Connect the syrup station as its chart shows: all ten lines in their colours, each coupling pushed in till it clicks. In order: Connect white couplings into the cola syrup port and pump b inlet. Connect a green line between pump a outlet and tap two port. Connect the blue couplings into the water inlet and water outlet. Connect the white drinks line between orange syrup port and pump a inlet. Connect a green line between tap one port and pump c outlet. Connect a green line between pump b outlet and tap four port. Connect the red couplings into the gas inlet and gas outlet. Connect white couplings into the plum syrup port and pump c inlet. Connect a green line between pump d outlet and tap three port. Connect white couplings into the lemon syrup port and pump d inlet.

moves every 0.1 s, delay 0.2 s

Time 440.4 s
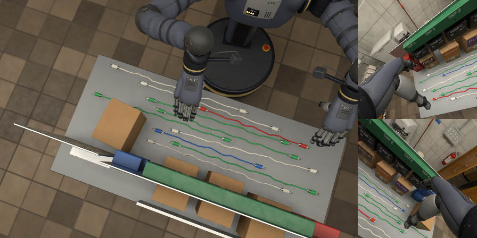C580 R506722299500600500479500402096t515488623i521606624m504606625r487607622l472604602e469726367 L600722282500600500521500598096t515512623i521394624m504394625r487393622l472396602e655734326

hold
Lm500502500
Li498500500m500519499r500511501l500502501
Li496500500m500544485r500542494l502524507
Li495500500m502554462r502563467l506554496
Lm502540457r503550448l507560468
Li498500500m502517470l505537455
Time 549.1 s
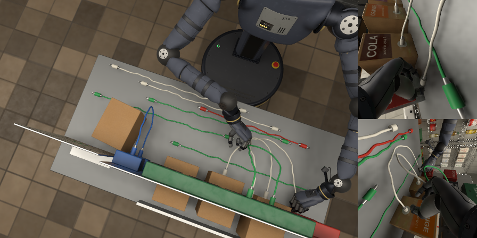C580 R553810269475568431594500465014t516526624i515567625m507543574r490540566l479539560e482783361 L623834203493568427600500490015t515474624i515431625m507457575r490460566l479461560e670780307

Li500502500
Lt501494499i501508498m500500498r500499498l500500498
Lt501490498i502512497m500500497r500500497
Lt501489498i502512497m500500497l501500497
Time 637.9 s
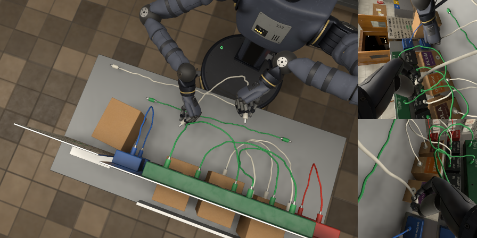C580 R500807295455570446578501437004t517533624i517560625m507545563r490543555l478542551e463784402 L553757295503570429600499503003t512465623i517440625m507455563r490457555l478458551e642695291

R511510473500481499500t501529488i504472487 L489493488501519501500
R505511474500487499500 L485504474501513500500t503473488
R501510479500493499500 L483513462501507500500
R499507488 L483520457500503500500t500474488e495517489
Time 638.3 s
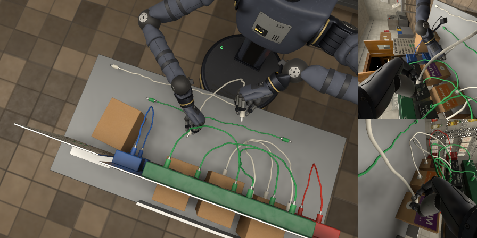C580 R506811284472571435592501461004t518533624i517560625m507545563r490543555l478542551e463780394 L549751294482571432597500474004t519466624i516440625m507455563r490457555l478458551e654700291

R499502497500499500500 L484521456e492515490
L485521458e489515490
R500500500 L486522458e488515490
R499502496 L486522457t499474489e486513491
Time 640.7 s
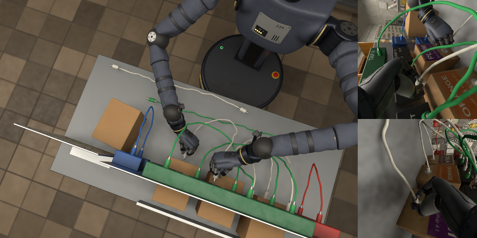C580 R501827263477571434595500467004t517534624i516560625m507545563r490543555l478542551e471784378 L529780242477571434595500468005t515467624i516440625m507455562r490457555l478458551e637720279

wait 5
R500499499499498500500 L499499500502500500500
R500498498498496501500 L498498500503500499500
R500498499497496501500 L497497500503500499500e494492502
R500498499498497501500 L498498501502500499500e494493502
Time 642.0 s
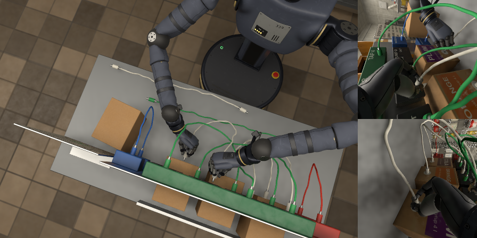C580 R501826262480568430596500473004t517534624i516560625m507545563r490543555l478542551e472785377 L528779242478574436595500468005t515467624i516440625m507455562r490457555l478458551e635717280

R498499493500499500500 L497500494500501500500
R498499493 L497500494500502500500
R498499494499499500500 L498500495t501486496i502512496m500500501
Lt500483494i502515494
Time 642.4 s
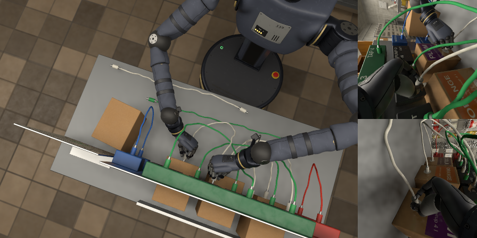C580 R501826260481569430596500474004t517534624i516560625m507545563r490543555l478542551e473785375 L528779240478575437594500467005t516467624i516440625m507455562r490457555l478458551e634718279

L500500496t500480493i503518493
R499500498500500500500 Lt500477491i504520492
Lt500475490i504523490
Lt501472488i504526488
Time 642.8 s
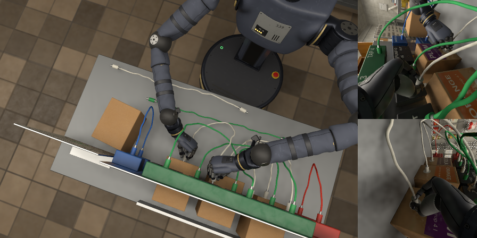C580 R500826259482568429597500475004t518534624i516560625m507545563r490543555l478542551e474785374 L527779239477575438594500466005t517467624i516440625m507455563r490457555l478458551e633719279

hold
hold
hold
R498501495500498500500t500531486i506469485 L499501495500502500500t503471487i505528487
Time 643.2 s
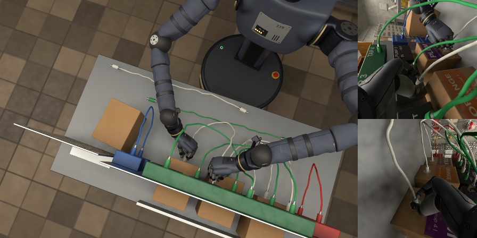C580 R500826259482568429597500475004t518534624i516560625m507545563r490543555l478542551e474785374 L527779239477575438594501466004t516466624i517440625m507455563r490457555l478458551e634719279

R496501492500496500500t500532485i506468484 L498502492500504500500t503470486i505529486
R494501490500496500500 L498502489500505500500t502469486e501512497
R494501489500496500500 L499502488499505500500
R494501489499497500500 L499502487499503500500
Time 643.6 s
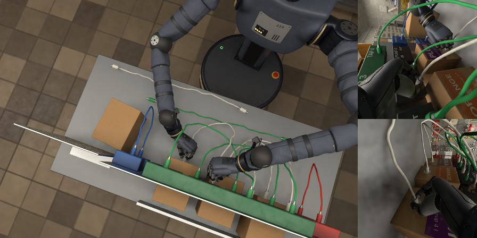C580 R500826258484569429597500478004t519534624i516559625m507545563r490543555l478542551e475785373 L527779238476575438593500463004t517466624i516440625m507455563r490457555l478458551e634722278

R495501489499498500500 L498502487500502500500
R497501489499501501500 L496502487500499501500
R498501488500503501500 L495503489500497501500
R497502489t499532485 L496504490499497500500
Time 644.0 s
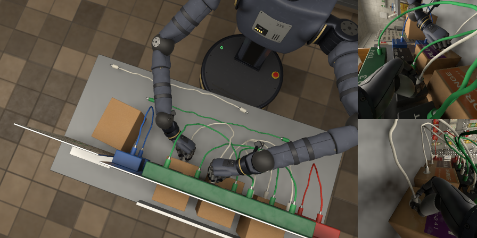C580 R499826257488569428599499483003t520534624i516560625m507545563r490543555l478542551e476785370 L527779237472575440591500458003t519466624i516440625m507455563r490457555l478458551e634725277

R497503490499502500500 L497504491t498469486
R499502496499504500500e496497503 L498503496500496500500t500470486i505529485
R501501501499506500500 L499502502500494500500
R501501501 L500501502500496500500
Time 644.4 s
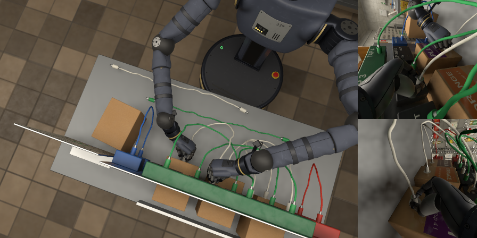C580 R499826257485569429598500480003t521534624i517560625m507545563r490543555l478542551e476785370 L526779237474574439592500461004t519466624i516441625m507455563r490457555l478458551e633724278

R501500500
R501500499500501500500
Lt502476490i503523490m500500499
R500500500 L499501501t501484495i501515495m500499499l500500499
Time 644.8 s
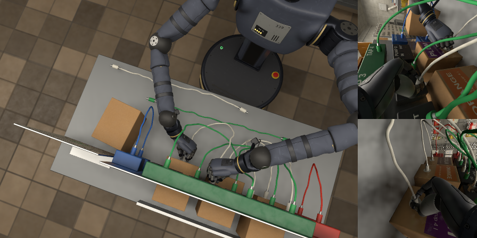C580 R500826257482568429597500475003t519534624i516560625m507545563r490543555l478542551e474784373 L527779237477575437594500466004t517467624i517441625m507455563r490457555l478458551e632718279

L500501501t501486496i501513496
Lt502484495i502514495
Lt503480493i503518493m500500501
Rt502532485 Lt503483494i502515494
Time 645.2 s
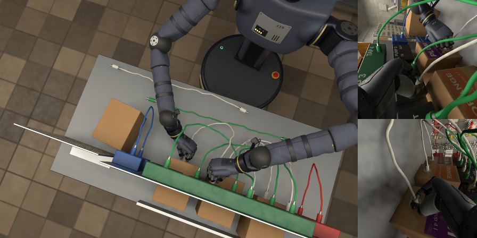C580 R500826257481568429597500475003t519534624i516560625m507545563r490543555l478542551e474784373 L527779237477575437594500466005t516468624i516440625m507454562r490457555l478458550e632718279

Rt501517494i503483494 Lt501492498i501507498m500501500
Rt499500500i500499500 Lt500501500i500500501m500500499
Rt500499500i500501500 Lt500502500i500499500
Rt500498500i499502500 Lt500502500i500498500
R500500499t500497499i499503499 Lt500503500i500496499
Rt499494500i499506500m500500502r500499502l500499501 Lt500504500i500495500m500500502r500501502l500501501
Rt498495500i499505500m500498506r500496504l501498505 Lm500501504r500502506l500501503
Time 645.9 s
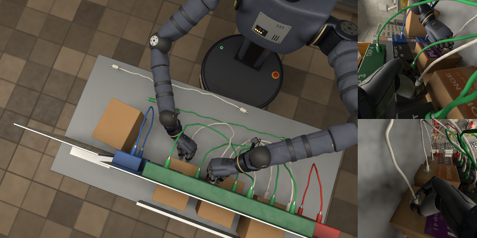C580 R500826257481568429597500475007t519531624i516562626m507545563r490543555l478542551e474784373 L527779237477575438594500466009t516470624i516438625m507455561r490457555l478458550e632718279

Rt497497500m500499504r500499505l500499503 Lm500502508r500501504l501502506
R502497507m500499506r500499503l501498505 L502496506m499500506r500503504l501501504
R505491518i500499500m500500505r500501504l500500503 L506489516500499500500t499500500m499500505r500501505e509489504
R508485528500501500500m500500505r500500504 L509483525m500499503l500500502e515487505
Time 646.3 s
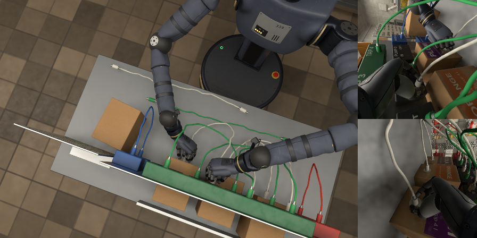C580 R500826257481568429597500475015t517526624i515568626m507544567r490541559l478541554e474784373 L527779237477575438594500466014t516474624i516434625m507456566r490458560l478460553e632718279

R510481533l500500502 L511479531500499500500m500500502r500499503e518486506
R510479536500501500500m499500502r500500502 L512479535500499500500i499500500m500500502r500500502e519484507
R508478539 L513480537500499500500m500500502l500500502e518485508
R506478537m500500501r500499501l501500501 L514480539m500500502e519485509
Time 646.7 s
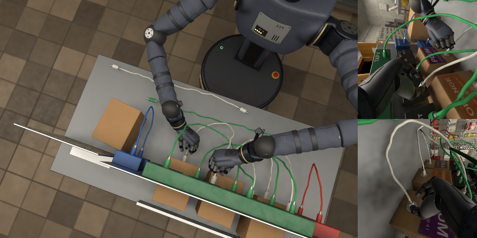C580 R503820268481568429596500474014t516526624i515567626m507543573r490541564l478540558e468782382 L530773247478575437594500467015t515474624i516433625m506456571r490460564l478460557e638713281

R505482530r500499501 L515480542
R503488519l501499501 L515480543m500500501
R501494509 L515480543l501501501
R500498503 L515481542
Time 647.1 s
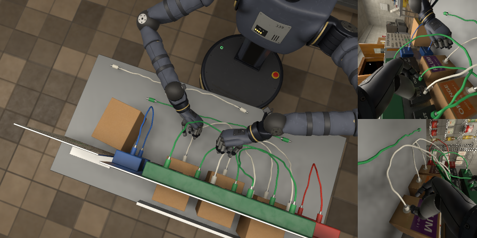C580 R505812281480568429596500473014t516526624i515567626m506543574r490541565l479540559e461777394 L535765261478574437595500468015t515474624i515433625m506456573r490460566l478460558e646707285

L514482540e511484512
R500500501 L512484535
R500499501 L509487527
L506492517
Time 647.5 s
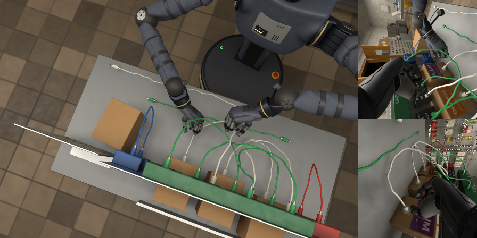C580 R506810285480568430596500473014t516526624i515567626m507543574r490540566l479539560e460777396 L543756282478574437595500467014t515474624i515433625m506456574r490460566l479461559e652702289

L503497507
hold
hold
hold
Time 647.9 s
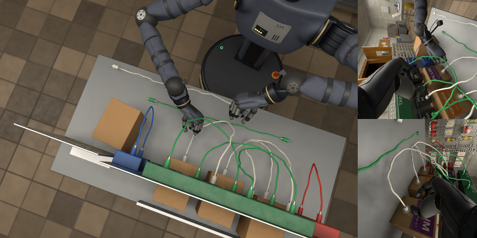C580 R506809285480568430596500473014t516526624i515567626m507543574r490540566l479539560e460776396 L546752290478574437595500467014t515474624i515433625m506456574r490460566l479461560e654698292

Le499506496
L500500501e499520488
Le499531482
Le498534482
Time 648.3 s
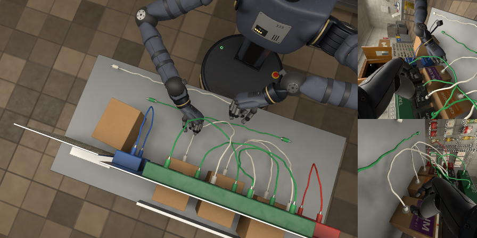C580 R506809286480568430596500473014t516526624i515567626m507543574r490540566l479539560e460776396 L546752290478575437595500468014t515474624i515433625m506456574r490460566l479461560e654699291

L500500499e497535483
Le494535485
Le493534487
Le492535488
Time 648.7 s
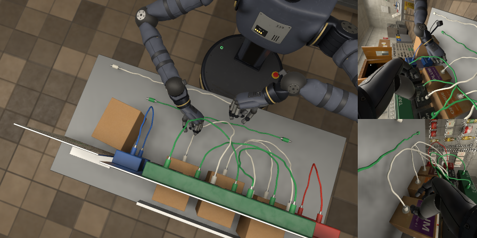C580 R506809285480568430596500473014t516526624i515567626m507543574r490540566l479539560e460776396 L546752290478575437595500467014t515474624i515433625m506456574r490460566l479461560e653713284

Le489534490
Le488535491
Le485536493
Le483536495
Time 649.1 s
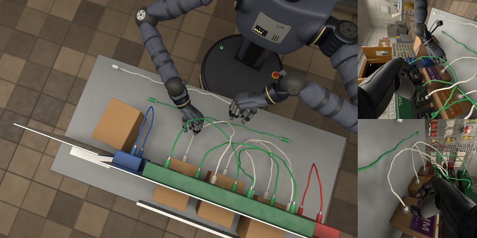C580 R506809285480568430596500473014t516526624i515567626m507543574r490540566l479539560e460776396 L546752290478575437595500467014t515474624i515433625m506456574r490460566l479461560e650728278

Re500501501 Le482537496
Le481539498
Le477537501
Le475537503
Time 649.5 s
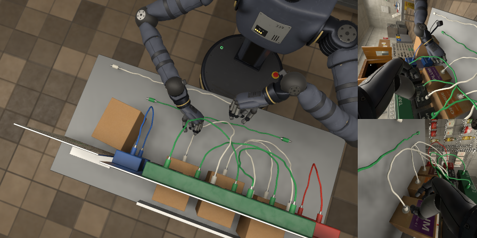C580 R506809285480568430596500473014t516526624i515567626m507543574r490540566l479539560e460777396 L545752290478575437594500467014t515474624i515433625m506456574r490460566l479461560e643744276

Le475536505
Le481525505
hold
hold
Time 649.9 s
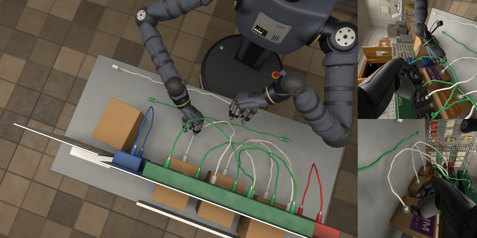C580 R506809285480568430596500473014t516526624i515567626m507543574r490540566l479539560e460777396 L545752290478575437594501467014t515474624i515433625m506456574r490460566l479461560e633760277

R490501510500505500500t500502501i500499500 L517507497499495500500t500499500i500501500
R479502520500510500500t500504500i501494499l500500499 L533513493499489500500t501494499i501506499r500500499l500500499
R471502528500513500500t500502500i500497500l500501500 L541515487499485499500t500497500i500503500r499500500l500500501
R468501531500515500500t500505499i500494499 L541514480499484499500t501493498i501507498r500500499l500500499
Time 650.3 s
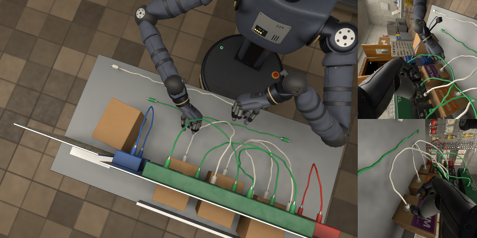C580 R503810288477568431595500468013t516527624i515567626m507543574r490540566l479539560e460776398 L550754289481574436596500472014t515473624i515433625m506456574r490460566l479461559e633763278

R466503532500516500500t500514496i501487496m500500497r500501498l500500498 L539514471499484499500t500499500i500501500r500500501l500500501
R467503530500516500500t499500500i500499500m499500500r500500501l500499500 L537513466499484499500t500496499i500505499r500499500l500500499
R469502528500515500500t500504499i501495499m500500499r500500499l500500499 L537513465499484499500t501489497i502511496m500500497r500499498l500499498
R471502526500514501500t499496502i499504502m500500502r500500501l500500501 L538515468499485499500t499499501i500501501m500500501r500500501l501500500
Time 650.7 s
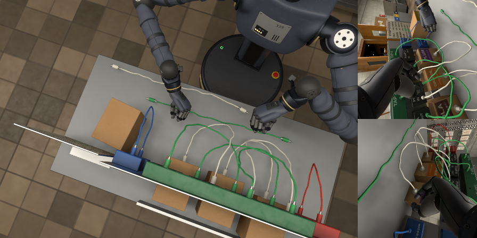C580 R488811302462568438585500448000t516536622i516555623m507543573r490541565l479539558e458774415 L568760278497573432600499495006t516468623i516439625m506456574r490460566l479461559e651766281

R472502525500513501500t500501500i500499500m500500501 L539516470499486499500t499504502i499495502r500501501l500500501
R473502524500512500500t501510497i501491497m500500498r500500498l500500498 L540518472499487499500t500499500i500501500m500501500r500500499l501500500
R472503525500513500500t501501500i500501500m500500501r500500501l501500500 L540520475499487500500t500500501i500500501m500500501r499500500l500500501
R472503525500515501500t501506499i501496499m500500499r500500499l501500499 L540524478498487500500t501494499i501505499m500500499r500500499l500500499
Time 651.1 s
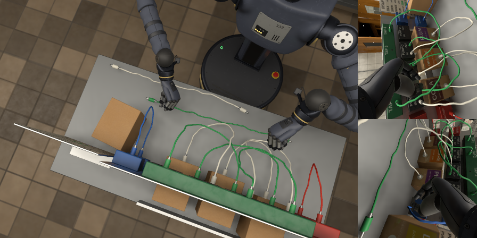C580 R475812313450568447573500432001t515535623i516557624m506543574r490540566l478539559e458769428 L585767265513573432599498517003t515466624i516441625m506456574r490460566l479461559e669767288

R472503524500516501500t499496502i499505502m500500502r500500502l500500502 L539528481498486499500t500500501i500499501m500500501r500500501l500500501
R474503522500517500500t500501500i500499500m500501500r499500500l500500501 L537532485499485499500t500496499i500504499m500500499l501500500
R476504519500518500500t501510497i502490497m500500498r500500498l500500499 L533536490499484499500t501490496i502510496m500500497r500499498l500500498
R478504516500518501500t500500501i500501500m500500501r500500501l501500500 L529539495499484499500t500499500i499500500m499500500r500500501l500500501
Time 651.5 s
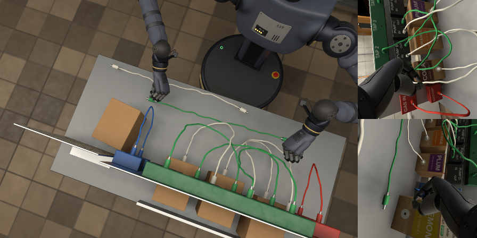C580 R464813323441568457559500419000t516539623i517554624m506543573r490540565l479539559e459763438 L601776256525571435594498534000t516462624i517444625m507456574r490460565l479461559e687764299

R480503512500518501500t500505499i500496499m500500499r500500499l500500499 L524540500498483499500t500496499i500503499m499500500r500500499l500500499
R483503510500519500500t499497502i498504502m500500502r500500501l500500501 L521539505498482499500t499504501i499496501m500500502r500500501l500500501
R486504507500519500500t500504499i500497499m500500499 L517537511499482499500t500495498i501506498m500500499r500500499l500500499
R489504505501518500500t500497501i500503501m500500501r500500501 L514534515499482499500t500502501i500498501m500500501r500500501l500500501
